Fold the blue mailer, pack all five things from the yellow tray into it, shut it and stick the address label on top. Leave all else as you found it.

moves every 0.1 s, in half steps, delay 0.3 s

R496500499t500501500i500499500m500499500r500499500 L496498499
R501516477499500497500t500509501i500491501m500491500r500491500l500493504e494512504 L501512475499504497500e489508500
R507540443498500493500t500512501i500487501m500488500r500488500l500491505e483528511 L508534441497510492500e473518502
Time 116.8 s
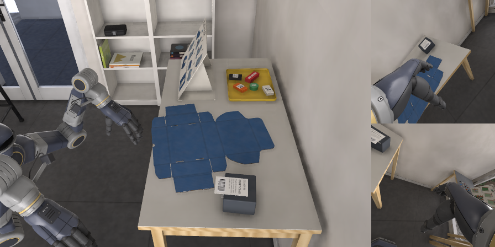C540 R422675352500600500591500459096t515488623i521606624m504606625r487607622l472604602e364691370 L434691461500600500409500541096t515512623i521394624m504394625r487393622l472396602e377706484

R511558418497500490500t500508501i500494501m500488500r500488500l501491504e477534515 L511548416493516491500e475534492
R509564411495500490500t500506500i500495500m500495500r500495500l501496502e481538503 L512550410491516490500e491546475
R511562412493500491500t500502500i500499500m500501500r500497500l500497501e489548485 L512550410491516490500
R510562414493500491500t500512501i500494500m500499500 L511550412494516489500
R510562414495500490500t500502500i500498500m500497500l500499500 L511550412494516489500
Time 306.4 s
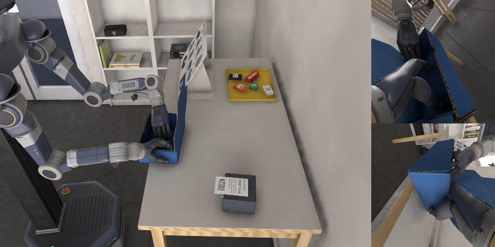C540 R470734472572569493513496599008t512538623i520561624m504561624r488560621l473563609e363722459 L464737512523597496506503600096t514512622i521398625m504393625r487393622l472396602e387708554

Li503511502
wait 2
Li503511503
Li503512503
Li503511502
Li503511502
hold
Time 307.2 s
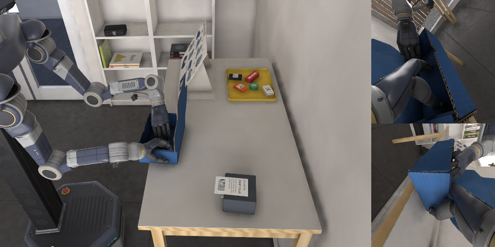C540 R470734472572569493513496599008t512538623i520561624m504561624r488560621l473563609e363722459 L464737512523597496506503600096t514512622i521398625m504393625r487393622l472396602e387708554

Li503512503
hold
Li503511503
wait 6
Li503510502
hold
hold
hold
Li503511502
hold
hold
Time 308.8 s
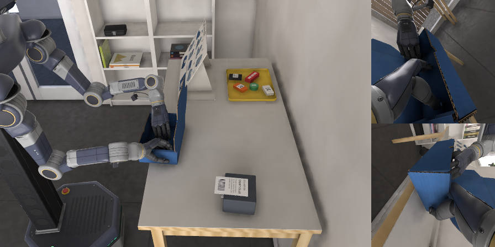C540 R470734472572569493513496599008t512538623i520561624m504561624r488560621l473563609e363722459 L464737512523597496506503600096t514512622i521398625m504393625r487393622l472396602e387708554

Li503512503
hold
hold
Li503511502
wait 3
Li502512503
Li502511503
Li502512503
Li503511502
Rt504512496i500498499
Rt502505499i500499500m500499500
Rt500499500i500501500m500501500r500501500 Li503511503
Rt500498500i500502500m500502500r500502500l500502500 Li503512503
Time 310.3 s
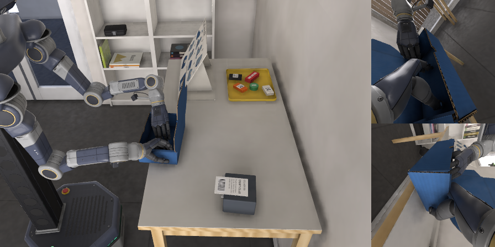C540 R470734472572569493513496599008t512538623i520561624m504561624r488560621l473563609e363722459 L464737512522597496506503600096t514512622i521398625m504393625r487393622l472396602e388708554

Rt500498500i500503500m500504500r500504500l500504500 Li503511502
Rt501498499i500504500m500504500r500505500l500505500 Li503511502
Rt502493500i500505501m500504500r500506500l500506500
Rt503492500m500503500 Li503512503
Ri501502501m500503501
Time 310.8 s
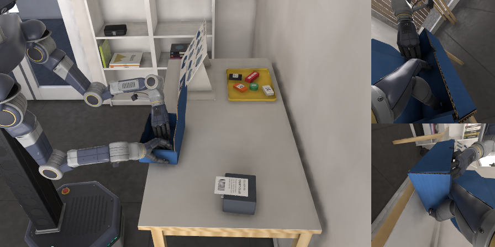C540 R470734472571570494513496599016t511533624i520563624m504564625r488563621l473566609e364722459 L464737512522597496506502600096t514512622i521398625m504393625r487393622l472396602e388708554

Rt501498501
Li503511502
hold
Rt501500500
Li503512503
R501534496i500501500 Li503511503
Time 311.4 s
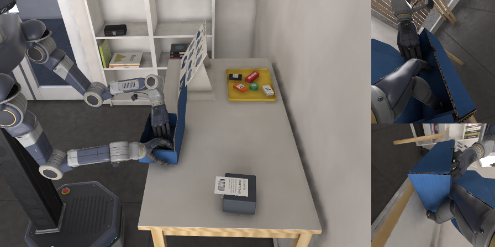C540 R470734473571570493513496599028t514525625i521568625m504568625r488568621l473571609e364722459 L464737512522597496506502600096t514512622i521398625m504393625r487393622l472396602e388708554

R501524496 Li503512503
R501512496e480502503
R503500495 Li503511502
R502490498
R502488498
Li502512503
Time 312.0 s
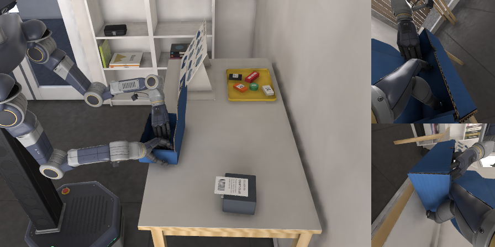C540 R470734473571570493512497599028t515525624i521569625m504568625r488568621l473571609e364722459 L465737512522597496506502600096t515512622i522398625m504393625r487393622l472396602e388707554

hold
Li501512503
Li501511502
hold
hold
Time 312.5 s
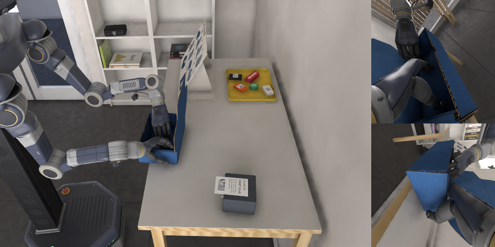C540 R471732472574567493512497599028t515525624i521569625m504568625r488568621l473571609e363722459 L465737512522598496506502600096t516512622i522398625m504393625r487393622l472396602e388707554

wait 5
Li501511503
hold
hold
hold
Li501510502
hold
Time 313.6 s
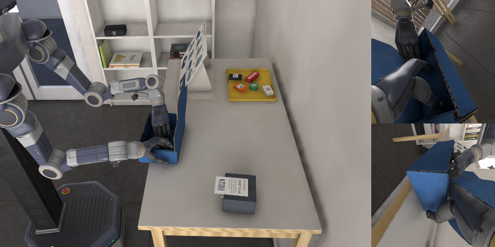C540 R471732472574567493512497599028t515525624i521569625m504568625r488568621l473571609e363722459 L465737512522598496506502600096t515512622i521398625m504393625r487393622l472396602e388707554

Li500510502
hold
hold
Li501511502
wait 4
R500504502t500501500r500498500l500498500
R501506504498502500500t500507499i500498500m500498500
R501508504496504501500t500502500
R503510504t500507498i500497499m500498499
R502516502t500498500i500499500m500499500
R500522500
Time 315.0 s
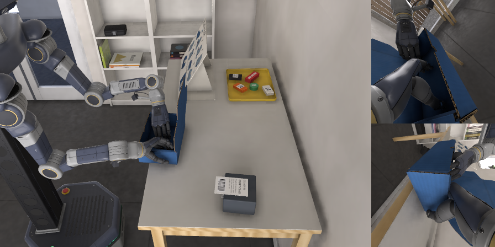C540 R471733472574567492513498599024t515529624i521568625m504567625r488567621l473569609e362722459 L464737512522598496506502600096t515512622i521398625m504393625r487393622l472396602e388707554

R500530500498500498500
R502536498
R502540498
R501544496
Li502512503
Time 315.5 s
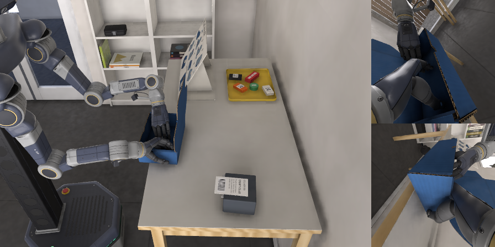C540 R471734473573568491514499599023t515528624i521566625m504566625r488566621l473569609e362722459 L464737512522597496506502600096t515512622i520398625m504393625r487393622l472396602e388707554

hold
Li503511502
Li503511502
hold
Li503512503
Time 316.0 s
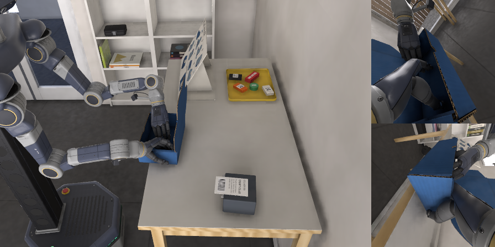C540 R471735474571570490515499599024t515528624i521566625m504566625r488566621l473569609e363722460 L464737512522597496506502600096t514512622i520398625m504393625r487393622l472396602e388707554

Li503511503
Li503512503
hold
Li503511502
hold
hold
Li503512503
Li503513503
Li504512503
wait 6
